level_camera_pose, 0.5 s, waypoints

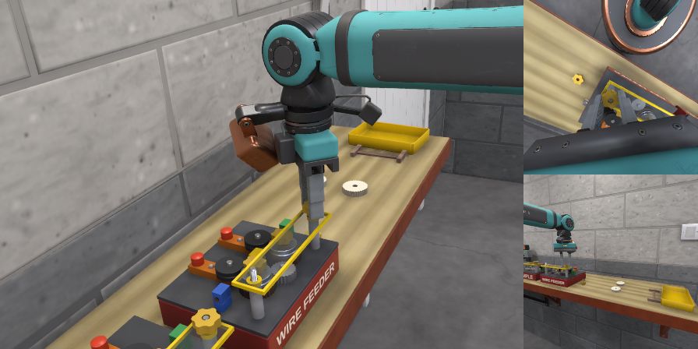R 42 345 625, 0 100 0, 20 0 -98, 26. Camera 1350, -4 42 91, 100 9 0
R511586406500600500520500402026

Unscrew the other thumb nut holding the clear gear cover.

R511586406500600500599500484000
